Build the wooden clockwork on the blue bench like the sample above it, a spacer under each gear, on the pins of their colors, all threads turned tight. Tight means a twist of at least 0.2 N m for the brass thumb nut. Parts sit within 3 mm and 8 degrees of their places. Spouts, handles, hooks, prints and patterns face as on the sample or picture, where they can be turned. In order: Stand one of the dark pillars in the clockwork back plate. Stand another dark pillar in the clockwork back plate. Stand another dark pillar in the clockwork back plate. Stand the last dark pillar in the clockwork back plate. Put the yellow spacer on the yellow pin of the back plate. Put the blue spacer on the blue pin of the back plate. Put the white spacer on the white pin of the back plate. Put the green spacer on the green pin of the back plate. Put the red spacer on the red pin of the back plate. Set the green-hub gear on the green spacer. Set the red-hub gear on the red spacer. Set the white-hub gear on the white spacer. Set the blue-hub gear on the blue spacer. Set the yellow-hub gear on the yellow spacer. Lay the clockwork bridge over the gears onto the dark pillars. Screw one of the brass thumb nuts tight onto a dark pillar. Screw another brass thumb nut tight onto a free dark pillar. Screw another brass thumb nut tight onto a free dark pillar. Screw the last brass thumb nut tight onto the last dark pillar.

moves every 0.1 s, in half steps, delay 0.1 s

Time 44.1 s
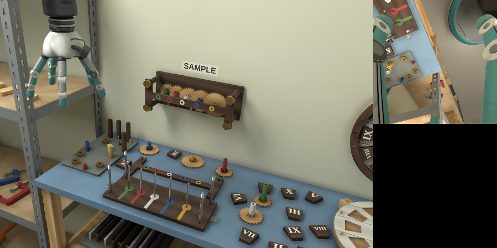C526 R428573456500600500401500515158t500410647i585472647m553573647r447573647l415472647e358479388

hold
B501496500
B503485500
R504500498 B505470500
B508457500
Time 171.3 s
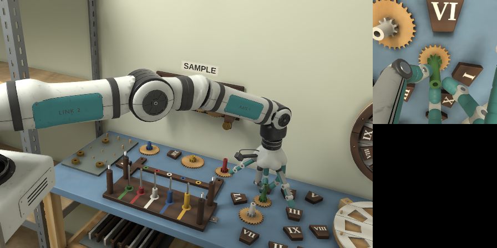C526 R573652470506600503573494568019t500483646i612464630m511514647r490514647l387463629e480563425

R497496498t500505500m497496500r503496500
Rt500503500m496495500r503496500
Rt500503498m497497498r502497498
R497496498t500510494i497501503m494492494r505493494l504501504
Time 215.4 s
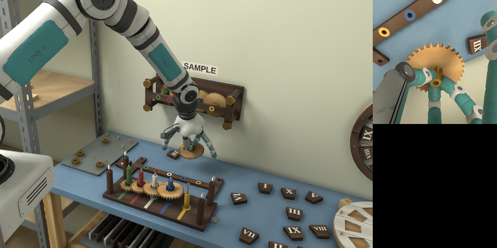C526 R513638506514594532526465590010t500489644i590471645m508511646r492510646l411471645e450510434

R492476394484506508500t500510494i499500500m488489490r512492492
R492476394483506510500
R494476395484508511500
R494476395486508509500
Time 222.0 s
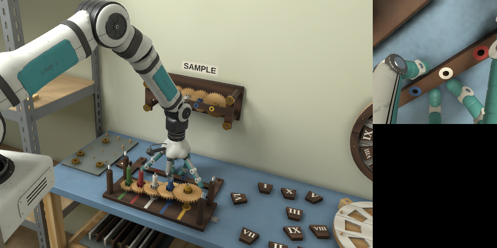C526 R500665500500600500539500592032t500476646i609465632m515520646r486519646l387463629e453529447

Rt500505500r503496500
Rm497496500r503496500
Rt500499500m497496500r500500499
R497502498502500501500t500505498i503499497m498497498r503496498l501500501
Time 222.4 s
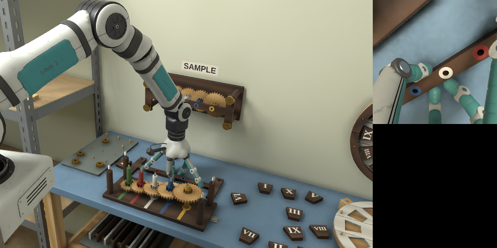C526 R500665500500600500539500592024t500480647i609465632m512516647r488516647l387463629e453529447

Rt500514493i500499499m494491494r507490494l504501504
R498502496t500522487i497500502m490486490r511485490l506502505
R498496499t500522486i495501504m490485489r510484489l506502505
R500484500i496501503m490484490l506502505
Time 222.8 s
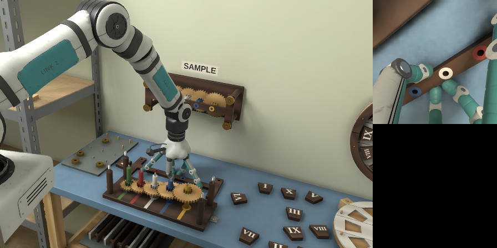C526 R500665499500600500539500592020t500482646i605466636m510515646r490515646l392465633e453529447

R500476500i497501502m491484490r509483490l506502505
R500474497l506502504
R498480496l506502504
Ri502500499r508483490l506502504
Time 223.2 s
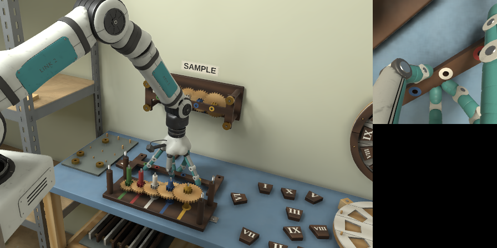C526 R500661500500600501539499592020t500482646i597468642m510515646r491515646l399467639e453526446

Rm492484490l507502504
hold
Rl505502503
R498486496l505502502
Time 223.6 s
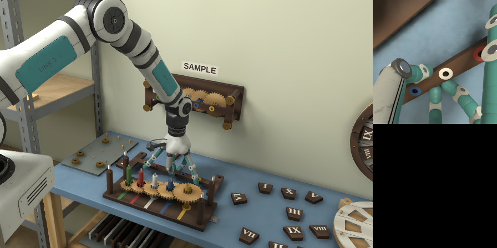C526 R500661500500600501539499592020t500482646i599468640m510515646r490515646l406469643e452525445

R496464492
R494440488
R492418484
R490406483
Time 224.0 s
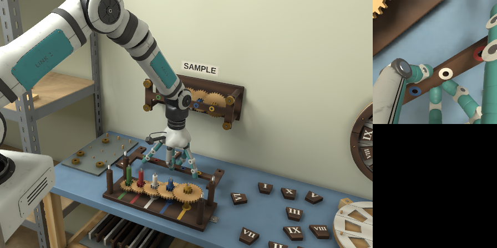C526 R499651498500600501539499592020t500482646i600468640m510515646r490515646l411471645e450520443

R490402480m493483490r507482489
R489408472
R485418456
R480450437498500499500
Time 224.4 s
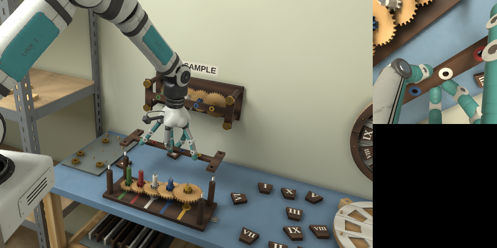C526 R497631492500600501539499592020t500482646i600468640m510515646r490515646l411471645e444506434

R476496422
R474522415
R475520413497500500500
R478512426
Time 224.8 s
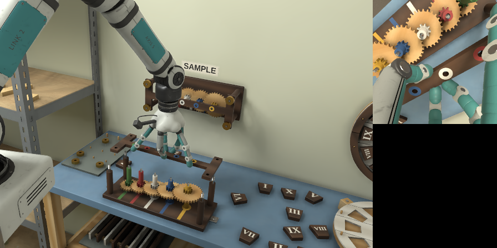C526 R492630475501600500539499592020t500482646i600468640m510515646r490515646l411471645e439497425

R483510447498502499500
R490508470
R497502488t500521487m494483490r506482489
hold
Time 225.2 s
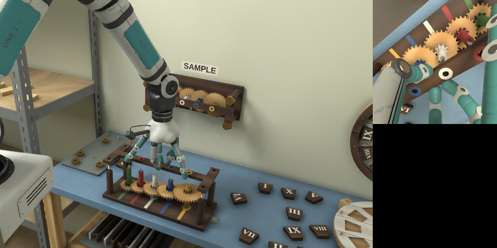C526 R489633465501600500540500592020t500482646i600468640m510515646r490515646l411471645e438494420

hold
R498500496
R498504496
R500508497
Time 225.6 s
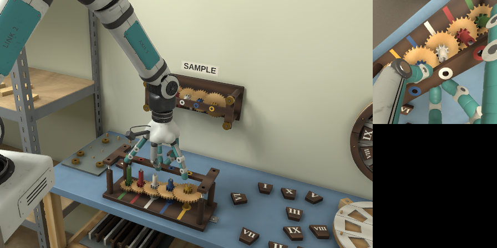C526 R489633465501600499540500592020t500482646i600468640m510515646r490514646l411471645e438494420

R500510497
R498508499m494482490r505482490
R498508499
R498508499
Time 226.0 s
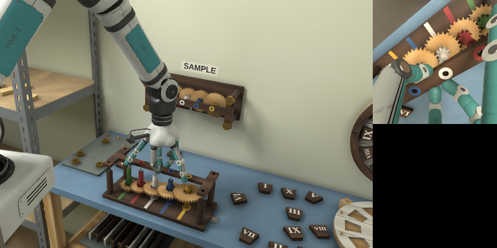C526 R489635465501600499540500592020t500482646i600468640m510514646r490514646l411471645e439495421

R500508497
R500510497
R500510497
R498508499
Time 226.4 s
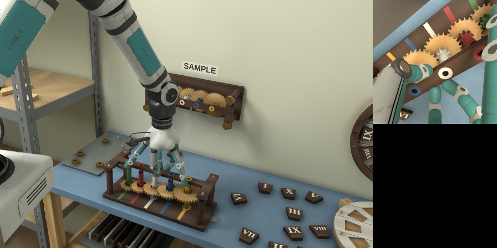C526 R489638465501600499540500592020t500482646i600468640m510514646r490514646l411471645e440496422

R498508499
R498508499m495483490r505482490
R500506497
hold
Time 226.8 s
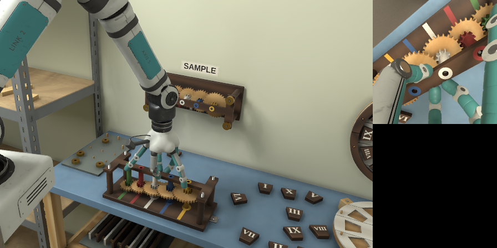C526 R489640465501600499540500592020t500482646i600468640m510514646r490514646l411471645e441498423

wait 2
R498498499t500513493m497491495r503490495
R498500499t500501500m500499500r500499500
Rt500499500m500501500r500501500
hold
